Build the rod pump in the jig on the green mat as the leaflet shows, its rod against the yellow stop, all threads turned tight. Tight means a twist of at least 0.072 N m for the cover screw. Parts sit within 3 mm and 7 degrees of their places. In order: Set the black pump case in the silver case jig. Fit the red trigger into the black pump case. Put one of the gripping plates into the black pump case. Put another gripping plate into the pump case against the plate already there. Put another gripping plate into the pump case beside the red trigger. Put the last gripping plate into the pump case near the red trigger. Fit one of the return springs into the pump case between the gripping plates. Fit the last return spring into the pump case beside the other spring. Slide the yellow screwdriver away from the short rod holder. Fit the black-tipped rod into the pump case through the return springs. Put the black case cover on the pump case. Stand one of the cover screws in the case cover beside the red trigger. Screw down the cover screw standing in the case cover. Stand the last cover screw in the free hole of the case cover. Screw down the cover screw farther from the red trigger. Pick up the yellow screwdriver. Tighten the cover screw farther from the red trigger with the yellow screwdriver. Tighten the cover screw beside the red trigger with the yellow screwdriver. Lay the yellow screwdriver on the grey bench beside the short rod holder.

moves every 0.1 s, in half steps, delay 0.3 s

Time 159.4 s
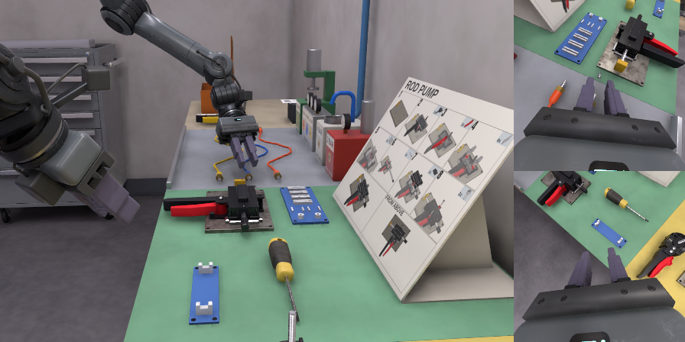C518 R460562387537577553582500442032e418448309 L497591527528561426407500464022e416503582

L508514474500502500500e518506492
L517526453e534512485
L521528446500502500500e538514481
L516528457e534514482
L509526476500502500500e525510485
L501524493e517506491
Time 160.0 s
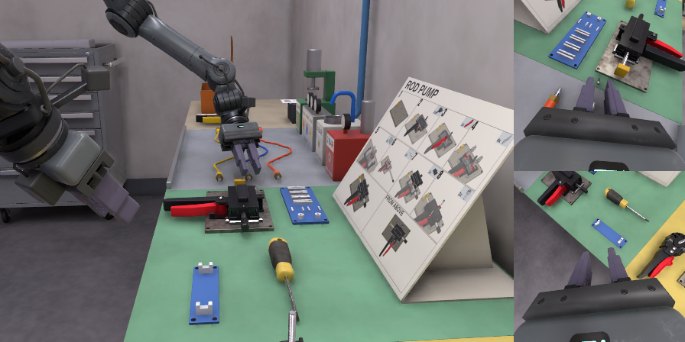C518 R460562387537577553582500442032e418448309 L499595519527561426406500466022e421505579

L501512499
hold
L500500500
hold
L499500501500500500478
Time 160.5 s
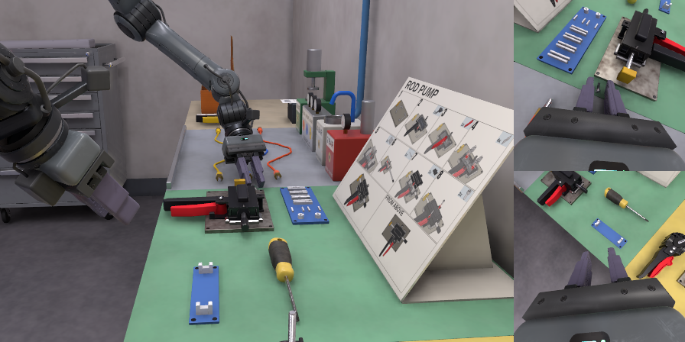C518 R460562387537577553582500442032e418448309 L501600515526561426406500467022e425507577

hold
hold
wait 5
L500480500
L500464500
L501470501
